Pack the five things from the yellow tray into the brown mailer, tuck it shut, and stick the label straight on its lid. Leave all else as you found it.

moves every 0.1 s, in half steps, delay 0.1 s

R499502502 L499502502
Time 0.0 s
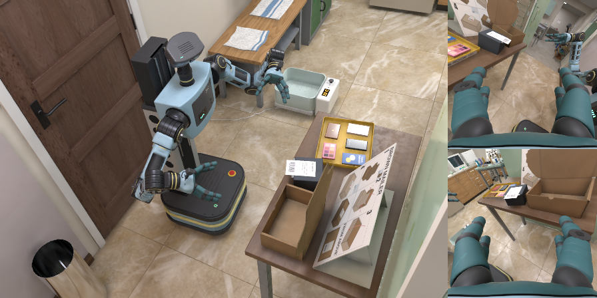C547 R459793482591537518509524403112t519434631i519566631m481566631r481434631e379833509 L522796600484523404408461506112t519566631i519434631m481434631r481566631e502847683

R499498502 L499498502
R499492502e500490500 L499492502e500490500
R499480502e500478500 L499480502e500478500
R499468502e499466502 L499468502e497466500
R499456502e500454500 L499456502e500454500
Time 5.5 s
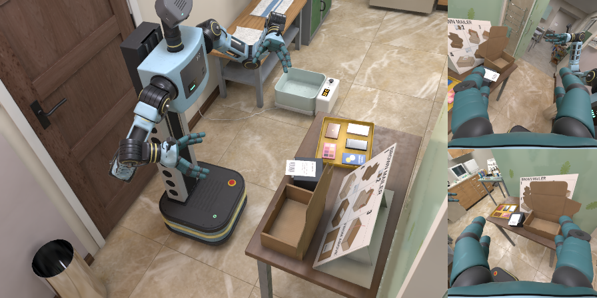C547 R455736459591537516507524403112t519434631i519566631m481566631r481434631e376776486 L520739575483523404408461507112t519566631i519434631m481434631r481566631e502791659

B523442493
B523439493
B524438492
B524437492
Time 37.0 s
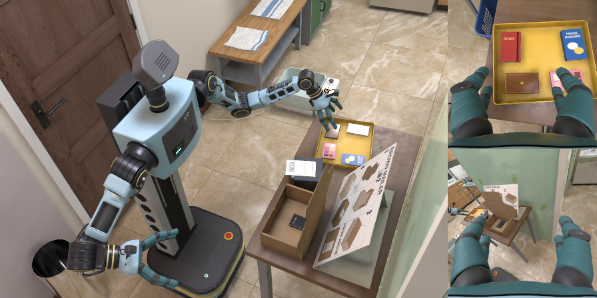C547 R439736378592537510501524403112t519434631i519566631m481566631r481434631e362776411 L584811572553582479463500407105t519561631i519439631m481439631r481561632e485797588

hold
hold
L499502498
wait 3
L506528498500498500500t500499500i500501500
L513554495t500495502i500508502m500507502r500494502
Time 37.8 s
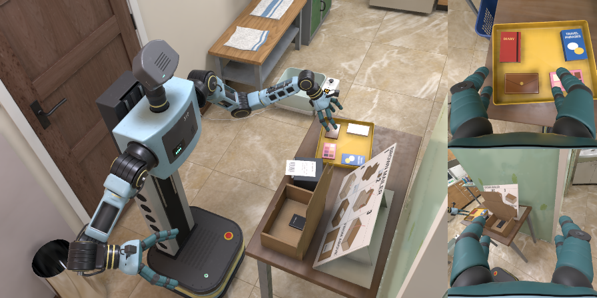C547 R439736378592537510501524403112t519434631i519566631m481566631r481434631e362776411 L585811572553582479464500407105t519561631i519439631m481439631r481561632e485797588

L517570494500496500500t500499500i500501500m500502500r500498500
L515570495t500494501i500508502m500508502r500492502
L509562497t500490501i500516502m500516502r500484502
L504552499t500502499i500498499m500498499r500502499
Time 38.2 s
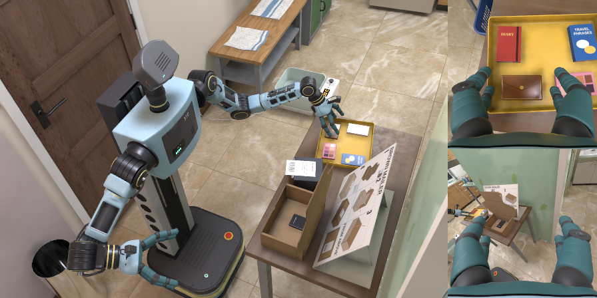C547 R439736378592537510501524403112t519434631i519566631m481566631r481434631e362776411 L587822571553582480465500406095t519556632i519445632m481445633r481556633e484798586

L501534502i500493498
Lm500490497
Lm500494499
Lm500498499r500502499
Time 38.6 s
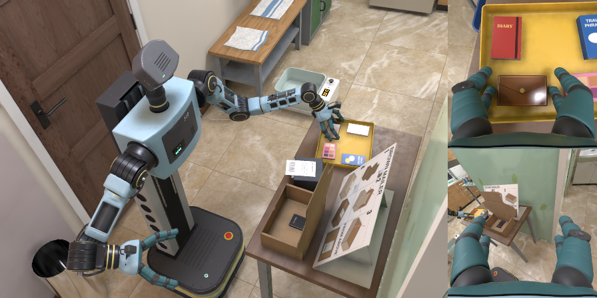C547 R439736378592537510501524403112t519434631i519566631m481566631r481434631e362776411 L588827571554582480465500406100t519559631i519442631m481442631r481558632e484799585

hold
Lr500501499
Lt500494500i500505500m500506500r500496500
L500502500r500495500
Lt500494500m500506500r500495500
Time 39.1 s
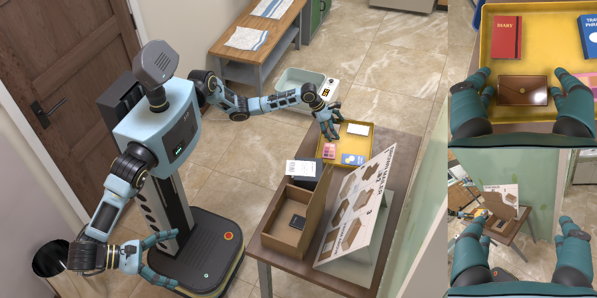C547 R439736378592537510501524403112t519434631i519566631m481566631r481434631e362776411 L588827571554582480465500406096t519556631i519444631m481443631r481558631e484799585

Lt500496500i500504500m500505500r500495500
Lt500497501i500504501m500505501r500495501
Lt500491501i500513501m500514501r500487501
Lt500499500i500501500m500502500r500497500
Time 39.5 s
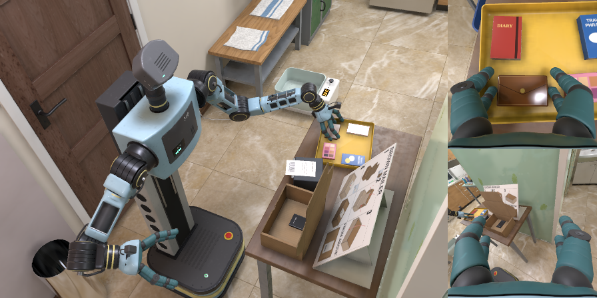C547 R439736378592537510501524403112t519434631i519566631m481566631r481434631e362776411 L588827571554582480465500406086t519551631i519449632m481448631r481554631e484799585

Lt500502499m500501500r500497500
hold
hold
L498502501m500503500r500496500
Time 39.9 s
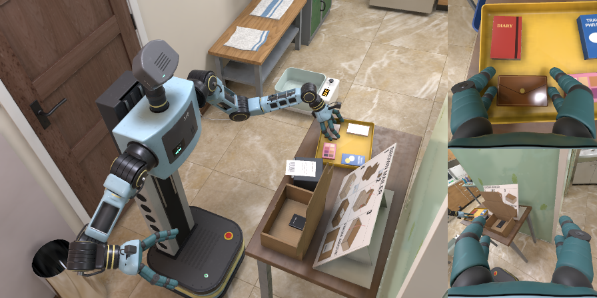C547 R439736378592537510501524403112t519434631i519566631m481566631r481434631e362776411 L588827570554582480465500406086t519551631i519449631m481447631r481553631e484799585

L498500501m500503501
L497486497r500496501e501496508
L492466490m500504501r500495501
L485448476
L475436458500502500500m500505501
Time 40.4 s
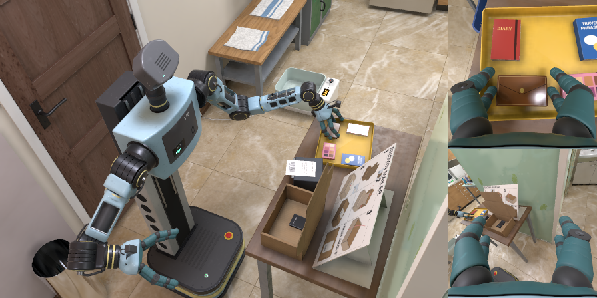C547 R439736378592537510501524403112t519434631i519566631m481566631r481434631e362776411 L587823569554582481465500406086t519551631i519449631m481447631r481552631e484798586

L463434435
L451434413498504501500r500495501
L442436395498504501500m500506501
L437438386498506501500
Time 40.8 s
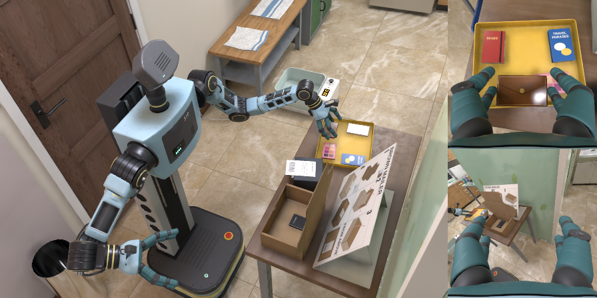C547 R439736378592537510501524403112t519434631i519566631m481566631r481434631e362776411 L581813558554582480464500407086t519551631i519449631m481447631r481552631e483799584

L435442381r500494501
L434448377498506501500m500506500
L435452374m500507500e513504453
L435456372500506500500
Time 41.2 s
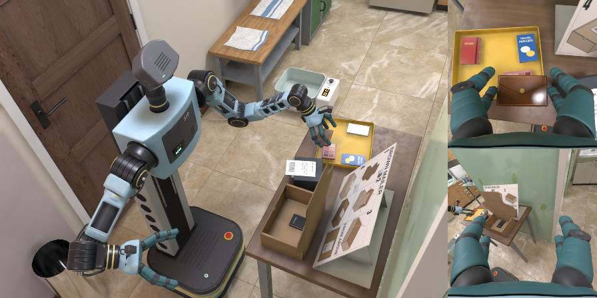C547 R439736378592537510501524403112t519434631i519566631m481566631r481434631e362776411 L569802536553582478462500408086t519551631i519449631m481448631r481552631e484801576

L434460370
L435464368498506501500r500493501
L435470368498506501500m500507501
L437474367498506501500
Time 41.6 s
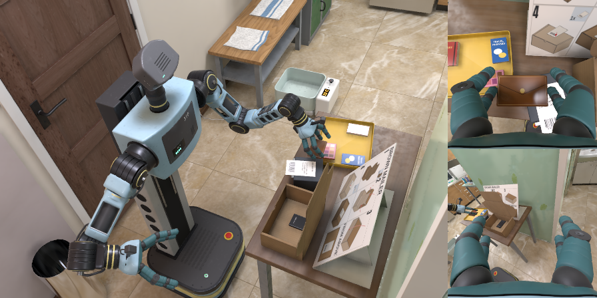C547 R439736378592537510501524403112t519434631i519566631m481566631r481434631e362776411 L559796515553582477460501409086t519551631i519449631m481448631r481552631e486801565

L439480367498506501500r500492501e512490424
L440486364498506501500m500508501e509486423
L442494363498506501500e504484420
L444500363498506501500r500491500e497484418
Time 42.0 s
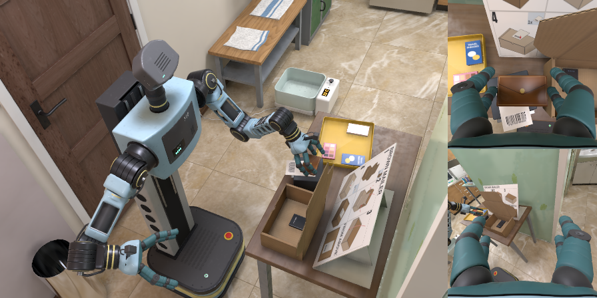C547 R439736378592537510501524403112t519434631i519566631m481566631r481434631e362776411 L550794495552582476457500410086t519551631i519449631m481448631r481552631e488800556

L447510364500506500500e493482418
L453520364500506500500e488480422
L459534364m500509501e485480425
L467546368497506499500r500491501e482478430
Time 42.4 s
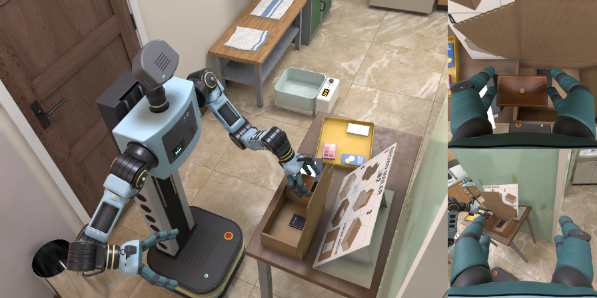C547 R439736378592537510501524403112t519434631i519566631m481566631r481434631e362776411 L542795472551582475455501411086t519551631i519449631m481448631r481552631e487797542

L475546392e485482446
L485532433
hold
Lm500510501r500490501
